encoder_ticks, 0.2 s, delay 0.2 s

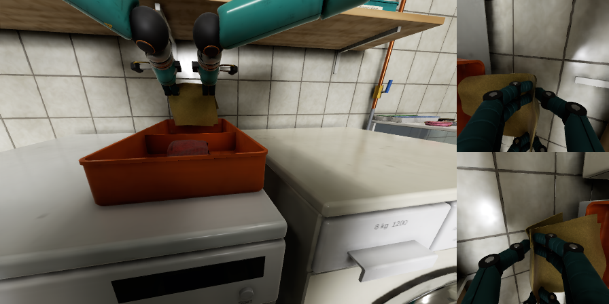R joints 120 40 -91 77 28 -59 -88, 791 -46 177, 95 -1 -32, -32 1 -95, 2, tips 0 -10 144, 12 8 145, -12 9 146. L joints 130 43 -110 81 -147 51 104, 788 73 174, 94 -1 -33, 33 1 94, 0, tips 0 10 144, 12 -7 145, -12 -8 145. Torso joints 399. Base. Head -10 18. Camera 190 -16 119, 94 -16 -31, -17 -99 0
3410,2508,1015,2922,2370,1376,1048,2,0,-10,144,12,8,145,-12,9,146,3530,2542,800,2968,377,2630,3237,0,0,10,144,12,-7,145,-12,-8,145,399,0,0,2048,1935,2252

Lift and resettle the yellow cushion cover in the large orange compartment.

3393,2500,1011,2915,2351,1380,1062,0,0,14,130,12,-10,136,-12,-10,135,3521,2532,781,2964,359,2624,3267,0,0,-14,130,12,11,136,-12,11,135,399,0,0,2048,1935,2252
